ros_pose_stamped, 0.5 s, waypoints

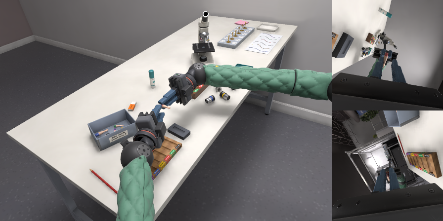R 1013 -30 147, -3 99 -12, -18 -12 -98, 10. L 983 16 153, 49 -87 -2, 21 10 97, 22. Camera 497 421 641, 59 -53 -61, -71 -70 -8
right_pose: {position: {x: 1.0126, y: -0.0296, z: 0.1467}, orientation: {x: -0.745, y: 0.059, z: 0.070, w: 0.660}}
right_gripper: {position: 0.0099}
left_pose: {position: {x: 0.9828, y: 0.0161, z: 0.1533}, orientation: {x: 0.665, y: 0.259, z: 0.097, w: 0.694}}
left_gripper: {position: 0.0223}

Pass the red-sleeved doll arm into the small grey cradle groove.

right_pose: {position: {x: 1.0092, y: -0.0351, z: 0.1292}, orientation: {x: -0.845, y: 0.040, z: 0.054, w: 0.531}}
right_gripper: {position: 0.0083}
left_pose: {position: {x: 0.9420, y: 0.0901, z: 0.1799}, orientation: {x: 0.665, y: 0.258, z: 0.096, w: 0.694}}
